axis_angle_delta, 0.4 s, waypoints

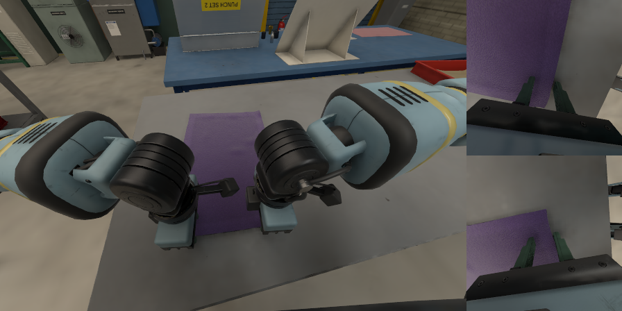R 372 -80 15, 4 0 -100, -100 -1 -4, 37. L 358 77 14, 5 0 -100, -100 0 -5, 38. Base. Head -3 48. Camera 229 -4 380, 67 -3 -74, -5 -100 0

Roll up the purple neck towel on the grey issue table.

right position: -0.3 0.0 -0.5; gripper: 3.5
left position: -0.2 0.0 -0.3; rotation: 0.12 0.97 -0.20 0.4; gripper: 3.6
base: 0.0 0.0 0.0
